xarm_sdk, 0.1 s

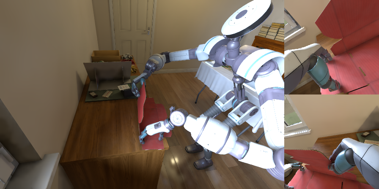R 735 -62 169, 3 71 -70, 99 -14 -9, 0, tips 21 46 153, 30 63 155, 6 68 154. L 717 227 23, 2 -9 -100, -99 10 -3, 88, tips 22 -4 153, 29 -111 154, 5 -113 155. Base. Camera 926 737 726, -21 -80 -56, -97 23 4
right.set_servo_cartesian([734.9, -62.1, 168.8, -172.3, -44.9, 76.5])
right.set_gripper_position(0)
right.move_thumb(20.6, 46.5, 153.1)
right.move_index(29.7, 62.6, 154.7)
right.move_middle(6.3, 67.9, 154.3)
left.set_servo_cartesian([717.5, 227.2, 23.4, -178.4, -5.1, -96.1])
left.set_gripper_position(627)
left.move_thumb(22.2, -3.6, 153.1)
left.move_index(29.4, -110.7, 154.5)
left.move_middle(5.4, -112.8, 154.6)
base.move(0.0, 0.0, 0.0)

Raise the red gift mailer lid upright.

right.set_servo_cartesian([764.1, -64.3, 167.2, -156.6, -42.2, 65.6])
right.move_thumb(27.6, 78.4, 139.2)
right.move_index(28.2, 42.2, 145.5)
right.move_middle(6.0, 60.3, 151.2)
left.set_servo_cartesian([715.7, 228.7, 5.9, -179.9, -5.7, -95.2])
left.set_gripper_position(517)
left.move_thumb(25.2, -13.6, 153.9)
left.move_index(29.4, -110.9, 154.5)
left.move_middle(3.5, -103.8, 155.6)
base.move(0.0, 0.1, 0.0)
